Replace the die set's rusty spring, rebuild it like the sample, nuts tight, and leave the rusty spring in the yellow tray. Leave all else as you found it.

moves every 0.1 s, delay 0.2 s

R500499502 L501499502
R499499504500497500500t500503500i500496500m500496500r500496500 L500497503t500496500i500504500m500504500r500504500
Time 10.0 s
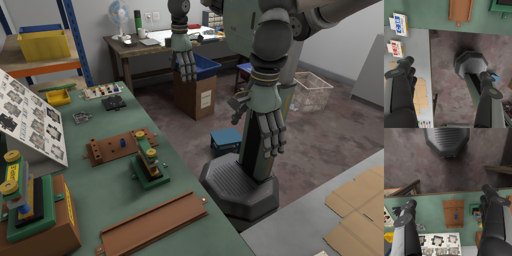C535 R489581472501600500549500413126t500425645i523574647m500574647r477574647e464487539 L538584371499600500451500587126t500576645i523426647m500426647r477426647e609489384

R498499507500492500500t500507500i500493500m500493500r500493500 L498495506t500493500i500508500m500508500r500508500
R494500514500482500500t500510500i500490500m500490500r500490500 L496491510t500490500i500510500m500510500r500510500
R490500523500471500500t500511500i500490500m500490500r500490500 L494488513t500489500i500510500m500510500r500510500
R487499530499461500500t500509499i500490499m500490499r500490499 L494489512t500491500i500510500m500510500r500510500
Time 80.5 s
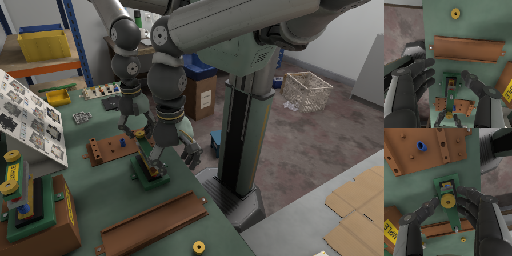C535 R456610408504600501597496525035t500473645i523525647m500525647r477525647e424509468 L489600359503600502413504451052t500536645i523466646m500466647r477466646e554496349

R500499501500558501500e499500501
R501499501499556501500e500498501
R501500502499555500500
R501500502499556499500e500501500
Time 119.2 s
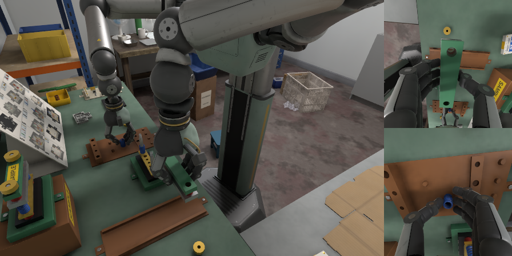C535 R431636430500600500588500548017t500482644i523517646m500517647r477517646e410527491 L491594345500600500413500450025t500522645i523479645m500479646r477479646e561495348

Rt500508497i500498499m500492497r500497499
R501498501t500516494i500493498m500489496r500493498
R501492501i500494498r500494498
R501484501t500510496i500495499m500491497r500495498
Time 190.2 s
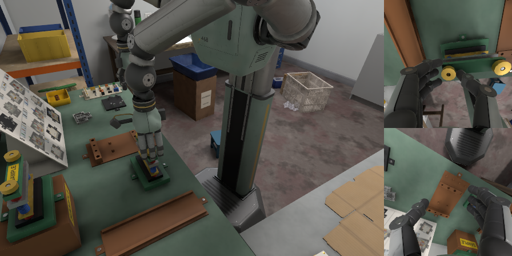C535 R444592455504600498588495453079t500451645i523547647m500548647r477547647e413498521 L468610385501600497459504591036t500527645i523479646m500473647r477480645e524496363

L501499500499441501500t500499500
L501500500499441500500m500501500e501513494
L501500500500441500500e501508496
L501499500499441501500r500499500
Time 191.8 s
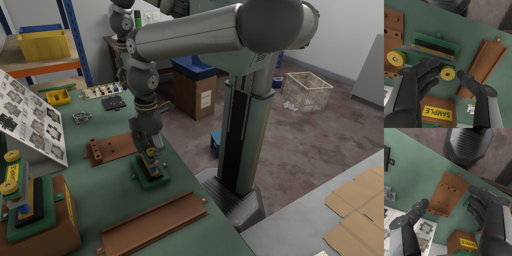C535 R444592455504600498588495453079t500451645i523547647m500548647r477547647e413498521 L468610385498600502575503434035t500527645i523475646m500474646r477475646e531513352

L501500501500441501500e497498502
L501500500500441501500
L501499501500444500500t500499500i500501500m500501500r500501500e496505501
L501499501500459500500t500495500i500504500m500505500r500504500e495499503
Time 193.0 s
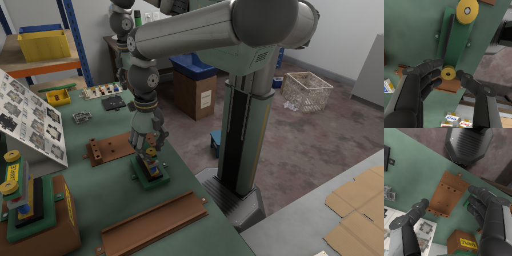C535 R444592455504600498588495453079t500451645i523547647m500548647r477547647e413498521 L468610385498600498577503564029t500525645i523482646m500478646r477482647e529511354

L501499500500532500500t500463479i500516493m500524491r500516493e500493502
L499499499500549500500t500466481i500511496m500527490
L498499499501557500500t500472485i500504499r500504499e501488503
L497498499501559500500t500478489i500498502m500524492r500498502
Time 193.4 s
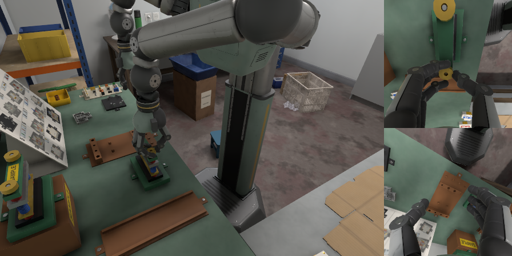C535 R445592455504600498588495453079t500451645i523547647m500548647r477547647e413498521 L469610386497600499594503533021t500515642i523498640m500476647r477497640e530510354

L496498500500560500500t500482492i500495503m500522493r500495503
L497499501500560499500t500486494i500494503m500520494r500493503e494490507
L497499502500560499500t500489496i500494503m500518495r500494503
L498499503501560500500t500491497i500494502m500517495r500494502e493486510
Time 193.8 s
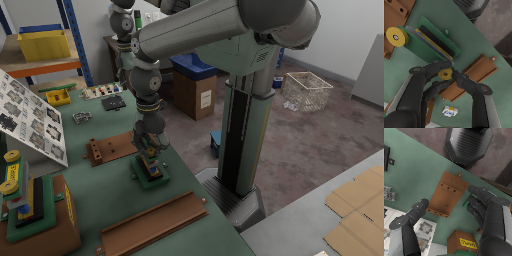C535 R445592455504600498588495453079t500451645i523547647m500548647r477547647e413498521 L469610385497600502585504448022t500516643i523497641m500476647r477496641e531505355

L499499503501560499500t500491497m500519494r500496502
L500499503500560499500t500491497i500497501m500517495r500497501
L501500503500560500500i500498501m500516495r500498501e490488512
L501500502501561500500m500515495
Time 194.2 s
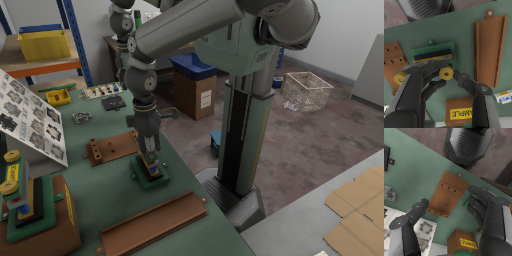C535 R444592455504600498588495453079t500451645i523547647m500548647r477547647e413498521 L468610385500600503513503401023t500518644i523491644m500478647r477490644e528499358

L502500502501561499500
L502500502500559499500r500499500e491494510
L503500502500560499500t500490497e495502503
L503500501501560499500i500499500e497508498
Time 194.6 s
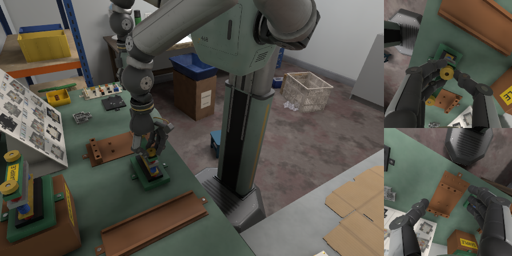C535 R444592455504600498588495453079t500451645i523547647m500548647r477547647e413497521 L467610385502600502431503428023t500519644i523490644m500478647r477489644e525494363

L503500501501560499500e497506499
L503500500500560499500e497504500
L504500500500560499500e498503500
L504500500500560499500e499501500
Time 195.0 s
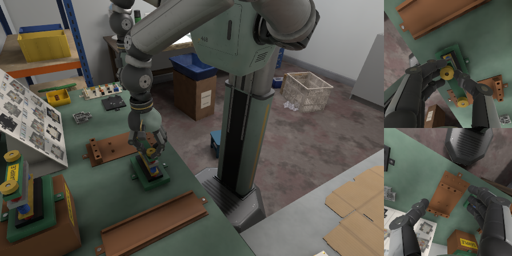C535 R444592455504600498588495453079t500451645i523547647m500548647r477547647e413498521 L467610385503600500400503508023t500519644i523489644m500479647r477488644e524495364

L504500499500560499500e499497502
L503501499500560499500e500500500
L503500499500560499500
L503500498500559499500
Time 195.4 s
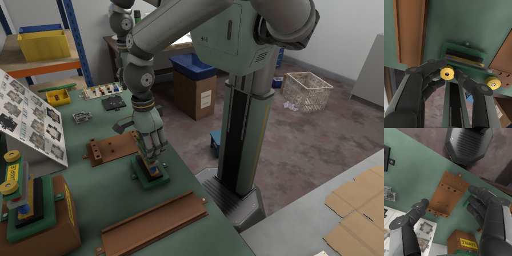C535 R444592455504600498588495453079t500451645i523547647m500548647r477547647e413498521 L468610386502600497445503583023t500519645i523489644m500479647r477488644e524494364

L503501498500560500500
L503501498500557500500t500492497m500510497
L502500498500541499500t500497499m500503499
L502500498500521499500t500501500m500499500
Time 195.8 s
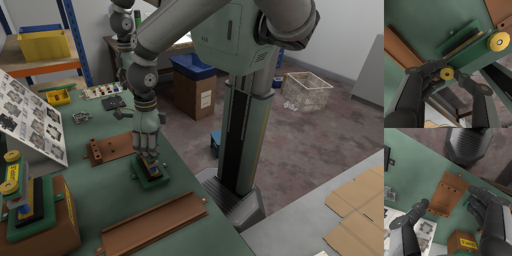C535 R444592455504600498588495453079t500451645i523547647m500548647r477547647e413498521 L468610386499600497530503595023t500519645i523489644m500479647r477488644e524491366

L501500498500504500500i500499500r500499500
L501500498500490501500t500501500i500498500m500499500r500498500
L501500499499469501500m500499500
L501500500499450500500t500502500i500496500m500497500r500496500e499518489
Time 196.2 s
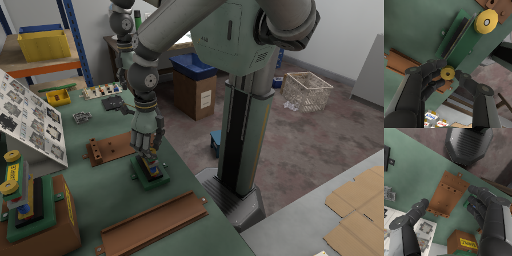C535 R444592455504600498588495453079t500451645i523547647m500548647r477547647e413498521 L468610386498600497552503586026t500522645i523488644m500478647r477488644e524489367

L500500500500442500500t500505500i500491501m500494500r500491501
L500500499500441501500t500506500i500490502m500496500r500490502
L501499500499441501500i500491502m500499500r500492502
L501498501499440500500t500501499m500501499r500495501
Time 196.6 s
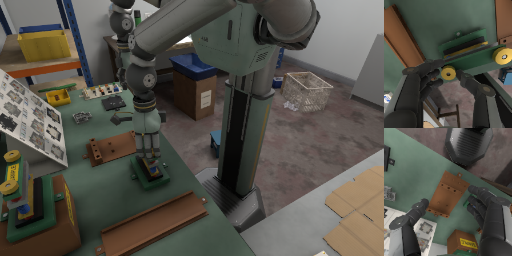C535 R444592455504600498588495453079t500451645i523547647m500548647r477547647e413498521 L468610385501600497482503598033t500525645i523482645m500474647r477482645e524495363

L502499501499440500500
L502500501499441501500i500498500r500498500
L501500500500441501500e502512494
L501499500500442501500e502507496
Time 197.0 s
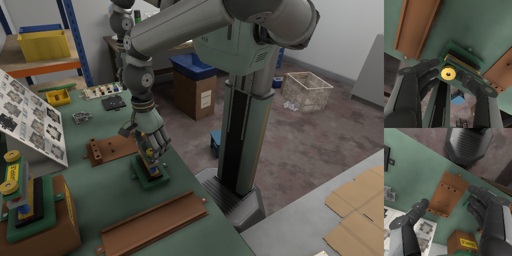C535 R444592455504600498588495453079t500451645i523547647m500548647r477547647e413498521 L468610385503600498411504546035t500527645i523476646m500475647r477476646e525502360

L501499500500441500500
L501499501500441500500
L501499500499442501500
L501500500499441501500e504509495
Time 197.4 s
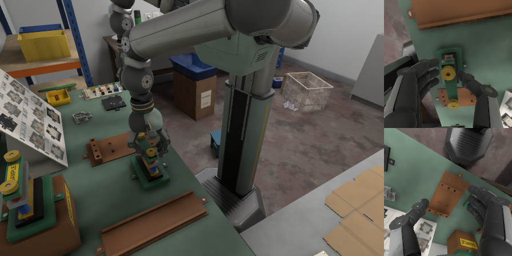C535 R444592455504600498588495453079t500451645i523547647m500548647r477547647e413497521 L468610385503600502408504460035t500527644i523475646m500475646r477475646e527507357

L502500500500441500500e503505497
L501499500500441500500e503501498
L501499500499441501500e504499498
L502499500499440501500
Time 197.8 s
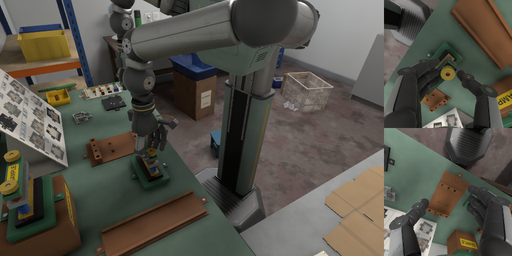C535 R444592455504600498588495453079t500451645i523547647m500548647r477547647e413497521 L468610385501600504473504404035t500527644i523475646m500475646r477475646e529511354

L502499501500441500500
L501500501500441500500e501501499
L501500500500440501500e500497501
L501498501499441501500
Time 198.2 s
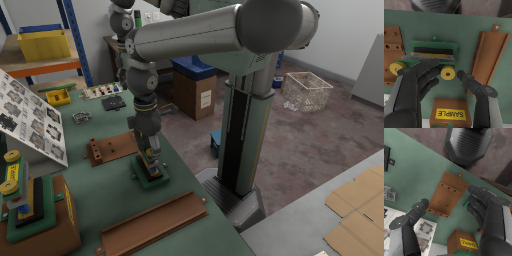C535 R444592455504600498588495453079t500451645i523547647m500548647r477547647e413498521 L468610385498600503559503419035t500527644i523475646m500475646r477475646e531513352

L502499501500441501500e499498501
L501500500500442501500
L501499500500441500500e496504501
L501500501500444500500i500501500m500501500r500501500e494497504
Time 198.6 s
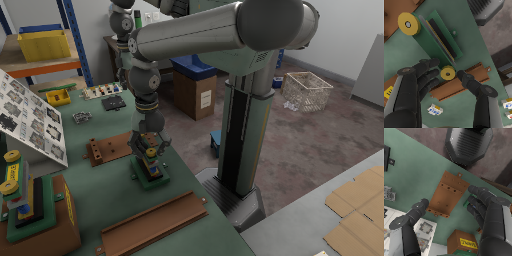C535 R444592455504600498588495453079t500451645i523547647m500548647r477547647e413498521 L468610385496600500600504495035t500527644i523475646m500475646r477475646e531512352

L501499501499460501500t500496500i500505500m500504500r500504500
L501499501500478501500t500493500
L501499500500491500500t500496500i500505500m500504500r500504500
Lt500496500i500505500m500504500r500504500
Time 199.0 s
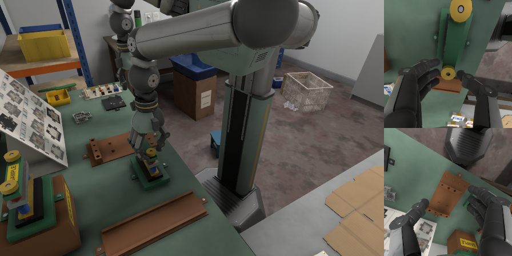C535 R444592455504600498588495453079t500451645i523547647m500548647r477547647e413498521 L468610386497600498580504560032t500526644i523477646m500476646r477477646e529512353

L501499500500500500500t500502500i500504500m500505500r500504500
Lm500499500r500504500
Lt500486495i500506498m500507498r500506498
L502500500500505500500t500470487i500513495m500515494r500512495
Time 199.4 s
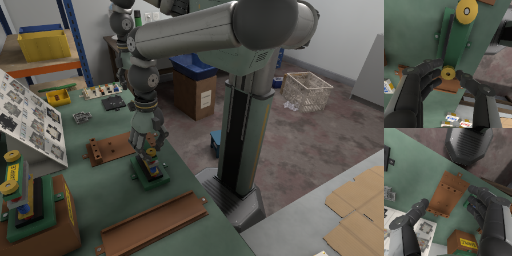C535 R444592455504600498588495453079t500451645i523547647m500548647r477547647e413498521 L468610385498600498577503563027t500524645i523482646m500479647r477481646e529512353

L502500500500514500500t500461478i500519491m500522491r500517492e500496501
L500499499500532500500t500465480i500514493m500523491r500514494
L499499498500550500500t500469483i500508497m500526490r500509497
L498498498501558500500t500475487i500501501r500501501e500490503
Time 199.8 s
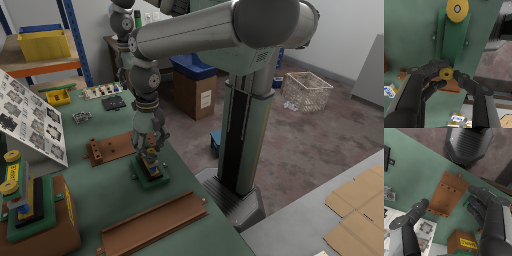C535 R445592455504600498588495453079t500451645i523547647m500548647r477547647e413498521 L469610386498600498586503551022t500517643i523496640m500477647r477495641e530512353

L497498498501559500500t500479490i500497503m500526491r500497502
L497499500500560500500t500482492i500495503m500521494r500495503e498487505
L497499501500560500500t500485494i500495503m500519495r500495503
L497499501501561500500t500487495i500495502m500517495r500495502e494487508
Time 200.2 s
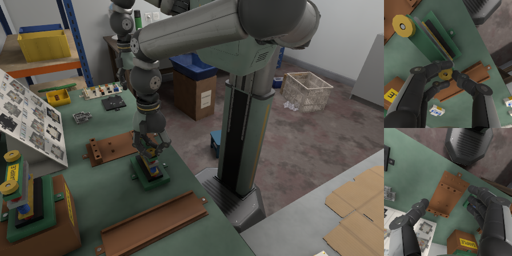C535 R445592455504600498588495453079t500451645i523547647m500548647r477547647e413498521 L469610385497600501595503469022t500516643i523499640m500476647r477498640e531508354

L498499502501560499500t500489496i500496502m500518495r500495502
L499499503500560499500t500490497i500496502m500516496
L499499503500560500500t500491497m500517495r500497501e492487511
L500500503501561500500i500497501m500516496r500497501
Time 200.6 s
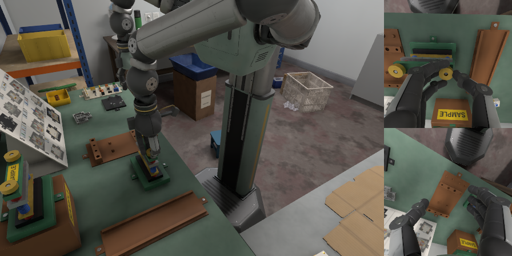C535 R444592455504600498588495453079t500451645i523547647m500548647r477547647e413497521 L468610385499600503535503406023t500517644i523494643m500477647r477492643e529502357

L501500503501560499500t500491497m500514496
L502500502500560499500t500492497i500498500r500498501e489486515
L502500502500561500500i500498500m500513496e491490512
L502500502501561499500r500499500e493497506
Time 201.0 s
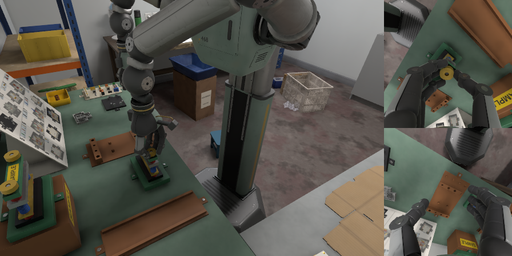C535 R444592455504600498588495453079t500451645i523547647m500548647r477547647e413498521 L468610385502600503449504414023t500519644i523491644m500478647r477489644e526497361

L503500502501560499500t500490497e495503502
L503500501500560499500t500489496i500501500m500514496r500501500e497507498
L503500501500560499500t500487495i500502499e498508497
L503500500500560499500m500515495r500502499
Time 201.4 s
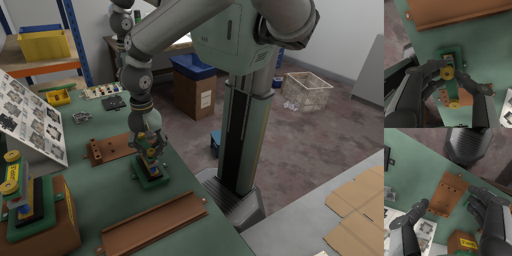C535 R444593455504600498588495453079t500451645i523547647m500548647r477547647e413498521 L467610385503600501401503486024t500519644i523489644m500478647r477488644e524494364

L504500500501560499500t500486495i500503499m500516495r500502499e500502499
L504500500500561499500i500502500e500502499
L504500499500560500500i500501500e499494504
L503500498500559499500t500487495e498488508
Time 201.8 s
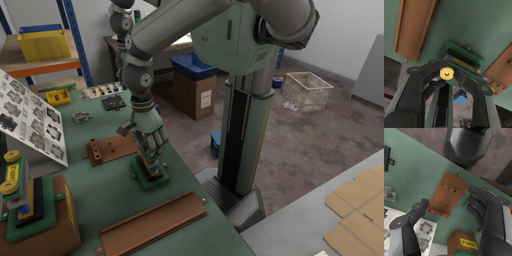C535 R444592456504600498588495453079t500451645i523547647m500548647r477547647e413498521 L467610386503600498428503569023t500519644i523491644m500478647r477490644e523495364

L503500498500560499500
L503500498500560499500t500488496i500499500m500514495r500499500
L502500497500557500500t500491498m500511497e499487510
L502500497500540500500t500497499m500504499r500499500
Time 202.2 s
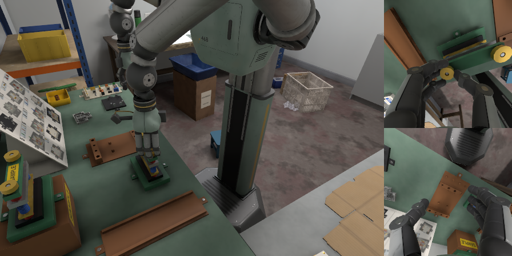C535 R444592455504600498588495453079t500451645i523547647m500548647r477547647e413498521 L468610386500600497508503600023t500519644i523492644m500478647r477490644e523491366

L502500498500522500500t500500499m500499500
L501500498500505500500t500500499
L501500498500490500500t500500499i500499500m500499500r500499500
L501500499500469500500t500501500i500498500m500499500e501515489
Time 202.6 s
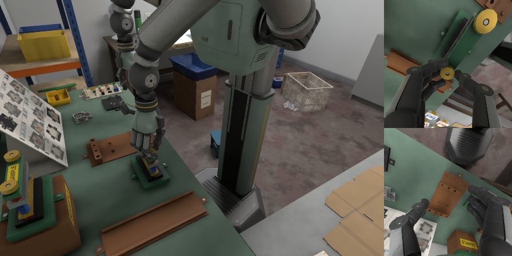C535 R444592455504600498588495453079t500451645i523547647m500548647r477547647e413498521 L468610386498600497554503584026t500521645i523491644m500477647r477490644e523487369

L501500500499451501500t500502500i500496500m500497500r500497500e503525481
L501500500499442501500t500506500i500490501m500494499r500490501e503530480
L500499500500441501500t500507500i500487502m500496499r500488502
L501499500500441500500t500506500i500489502m500499499r500490502
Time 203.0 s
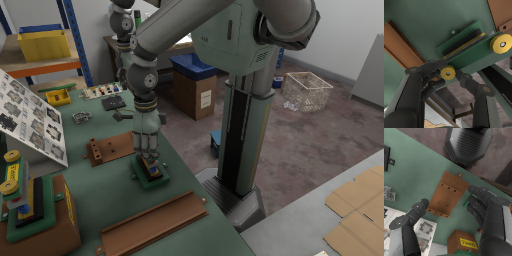C535 R444592455504600498588495453079t500451645i523547647m500548647r477547647e413498521 L468610385500600497503503600030t500524645i523489644m500476647r477488644e524493365

L501499501499441500500t500502500i500492502m500501500r500493502
L501499501499442501500t500499500
L501499500499442501500
L501500500500441500500e500509496
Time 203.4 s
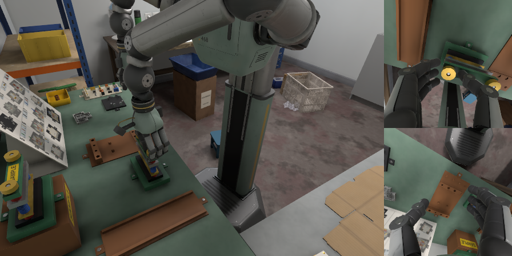C535 R444592455504600498588495453079t500451645i523547647m500548647r477547647e413498521 L468610385503600498424504565038t500529645i523476646m500474646r477476646e525501360

L501500500500441501500
L501499500499441501500
L501499500499441500500e503514494
L501499501500441500500e504510495
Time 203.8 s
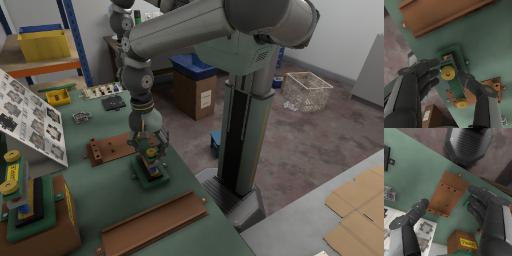C535 R444592455504600498588495453079t500451645i523547647m500548647r477547647e413497521 L468610385503600501402503481036t500528645i523475646m500474647r477475647e526506357

L502500501500441501500e505500497
L502500500500442501500
L501499500500441500500
L501500500500441500500e502508497
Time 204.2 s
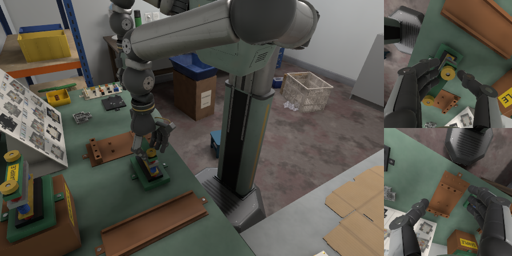C535 R444592455504600498588495453079t500451645i523547647m500548647r477547647e413498521 L468610385501600503453503412036t500528645i523475646m500474647r477475647e528510355

L501499500499441500500
L501499501499441501500e502499499
L502500501499441501500e501498500
L502498501500442501500
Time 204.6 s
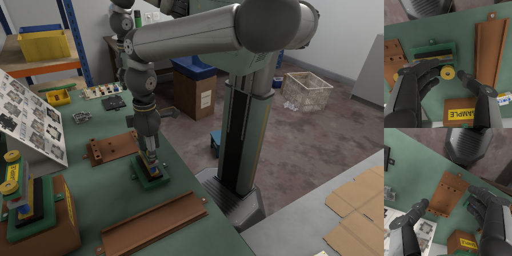C535 R444592455504600498588495453079t500451645i523547647m500548647r477547647e413497521 L468610385499600503540503408036t500528645i523475646m500474647r477475647e530513353

L502499501500441501500e500500500
L501500500500441500500e497498502
L500499500500441500500e496500502
L501500501500441501500e496497503
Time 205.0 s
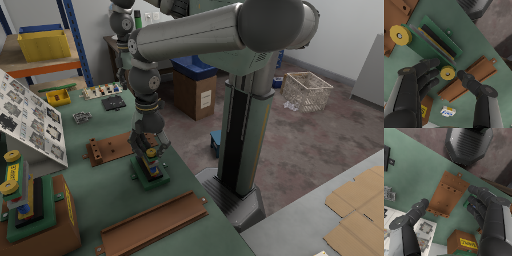C535 R444592455504600498588495453079t500451645i523547647m500548647r477547647e413497521 L468610385497600501596504473036t500528645i523475646m500474647r477475647e531513352

L501499501499444501500t500499500i500501500m500502500r500502500
L501499501499460500500t500495500i500505500m500505500r500505500
L501499500500479500500
L501499500500491501500i500505500m500505500r500505500
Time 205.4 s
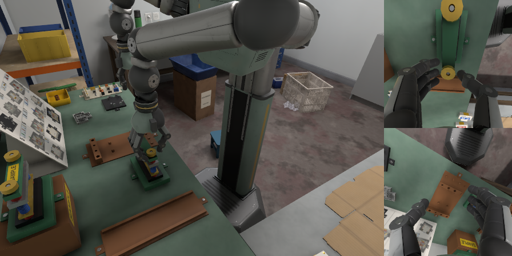C535 R444592455504600498588495453079t500451645i523547647m500548647r477547647e413497521 L468610386497600498584503553035t500527645i523475646m500475647r477476647e530512353

Lt500496500i500505500m500505500r500505500
Lt500499500i500499500m500501500r500499500
Lt500486495i500506498m500508498r500506498
L501500500500501500500t500472487i500513495m500516494r500513495
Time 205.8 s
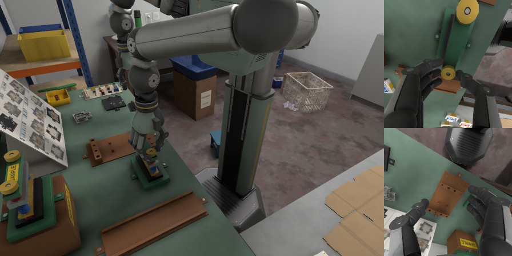C535 R444592455504600498588495453079t500451645i523547647m500548647r477547647e413497521 L468610385497600498577504564027t500523645i523481647m500479647r477482647e530513353

L501500500500506500500t500464479i500519492m500521491r500519492
L500499499500514500500t500467481m500522491e499495502
L499498498500532500500t500470484i500509497m500525490r500509497
L498498498500549500500t500476488i500501501m500526491r500501501
